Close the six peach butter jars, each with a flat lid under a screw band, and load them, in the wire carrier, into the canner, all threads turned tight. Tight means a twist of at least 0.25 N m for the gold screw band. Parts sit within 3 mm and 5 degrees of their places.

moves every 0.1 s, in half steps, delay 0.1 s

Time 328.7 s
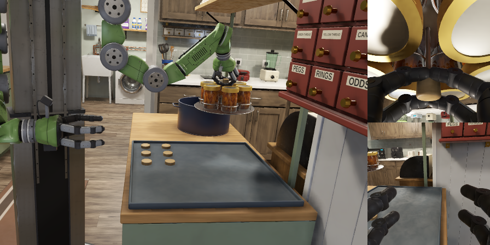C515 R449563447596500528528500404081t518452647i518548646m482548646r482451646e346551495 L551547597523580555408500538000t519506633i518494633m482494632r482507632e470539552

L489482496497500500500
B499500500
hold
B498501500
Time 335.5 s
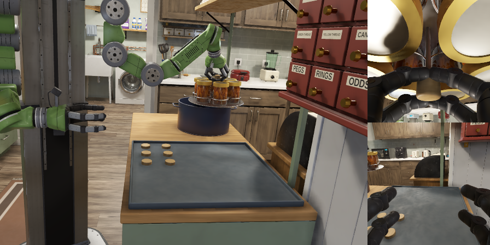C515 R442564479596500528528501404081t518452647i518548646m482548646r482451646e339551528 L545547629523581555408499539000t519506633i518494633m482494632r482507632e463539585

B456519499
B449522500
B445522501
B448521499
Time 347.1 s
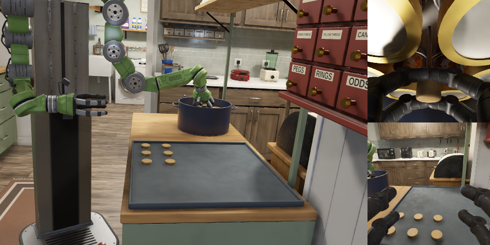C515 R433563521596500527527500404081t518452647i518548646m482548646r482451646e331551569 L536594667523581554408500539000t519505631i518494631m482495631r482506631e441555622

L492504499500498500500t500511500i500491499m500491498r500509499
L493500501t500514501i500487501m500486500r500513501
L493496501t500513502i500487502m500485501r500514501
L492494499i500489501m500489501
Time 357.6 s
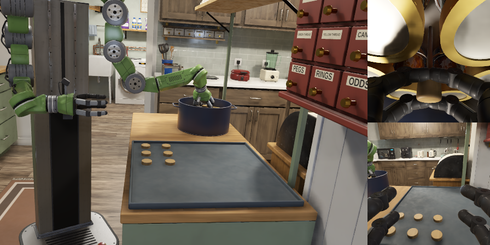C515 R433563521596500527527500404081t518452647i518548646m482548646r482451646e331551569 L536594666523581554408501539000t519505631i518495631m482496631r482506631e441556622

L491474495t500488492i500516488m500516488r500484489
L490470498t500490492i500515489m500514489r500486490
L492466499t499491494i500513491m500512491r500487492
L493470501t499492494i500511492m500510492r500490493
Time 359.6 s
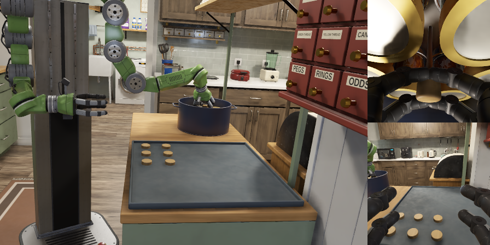C515 R433563521596500527527500404081t518452647i518548646m482548646r482451646e331551569 L536594667524581554408501539000t519505632i518495631m482495632r482506632e442556622

L493516501500500500500t500495495i500509493m500509492r500492493
L491510502500502500500t499506498i500496498m500496497r500504497
L494504502t499513501i500487500m500487499r500512499
L494498502t500513502i500486501m500485500r500513500
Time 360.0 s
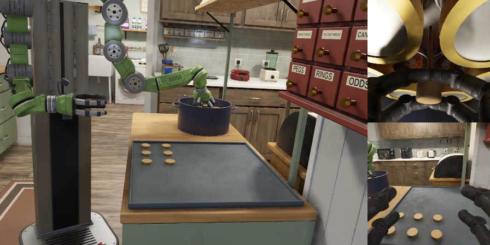C515 R433563521596500527527500404081t518452647i518548646m482548646r482451646e331551569 L536594667525581554408501540002t518510630i518493629m482492629r482509629e441556623

L494494502t500509501i500487502m500486501r500513501
L491496502i500493501m500494501r500506501
L493492501i500498500m500499500r500501500
L494488499r500499501
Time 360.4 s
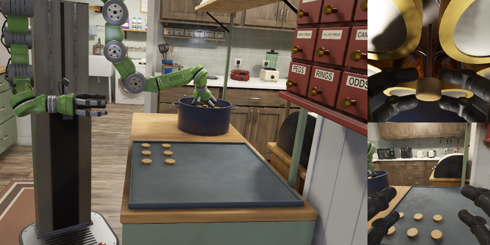C515 R433563521596500527527500404081t518452647i518548646m482548646r482451646e331551570 L536593668525581554408501540023t518519631i518480631m482480631r482520630e441556623

L494482499i500501500
L496476501
L496464501
L493456501
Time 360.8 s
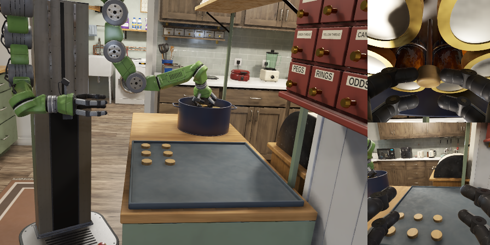C515 R433563521596500527527500404081t518452647i518548646m482548646r482451646e331551569 L537587668525581554408501540023t518519631i518481631m482481630r482519631e443555623

L492450499
L489444499
L481438495
L472434492500498500500
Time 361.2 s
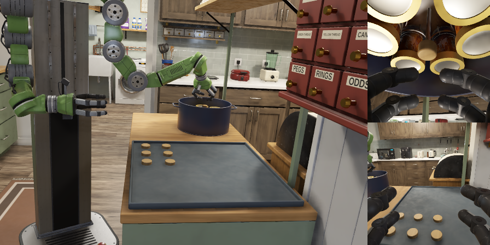C515 R433563521596500527527500404081t518452647i518548646m482548646r482451646e331551570 L535575667525581554408502540022t518519631i518481631m482481630r482519631e444553623

L464432488
L457432486
L454442486
L456452487
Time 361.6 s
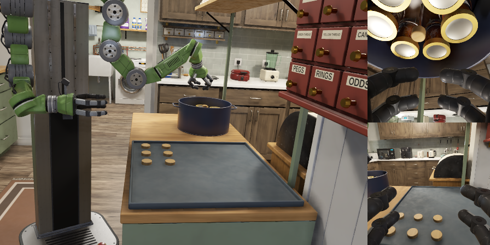C515 R432563521596500527527500404081t518452647i518548646m482548646r482451646e331551569 L527561664525580554408502540022t518519631i518481631m482481630r482519631e441550622

L465468490
Re505504488 L476482493e516484500
L486492496
hold
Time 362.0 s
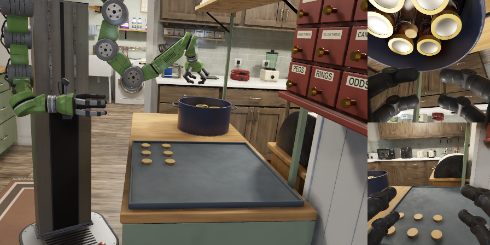C515 R432563521596500527527500404081t518452647i518548646m482548646r482451646e331552570 L522556662525581554408502540022t518519631i518481631m482481630r482519631e439548621

hold
hold
hold
hold
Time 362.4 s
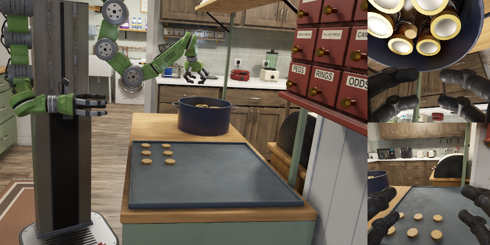C515 R433563521596500527527500404081t518452647i518548646m482548646r482451646e331552570 L522556662524581554408501540022t518519631i518481631m482481630r482519631e439548621

hold
hold
hold
hold
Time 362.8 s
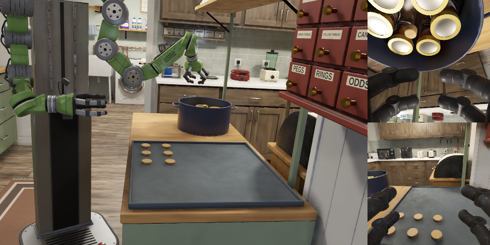C515 R432563521596500527527500404081t518452647i518548646m482548646r482451646e331552570 L522556662524581554408501539022t518519631i518481631m482481630r482519631e439548621

hold
hold
hold
hold
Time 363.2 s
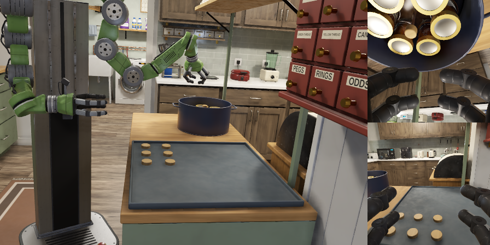C515 R433563521596500527527500404081t518452647i518548646m482548646r482451646e331552570 L522556662524581554408501539022t518519631i518481631m482481630r482519631e439548621

done
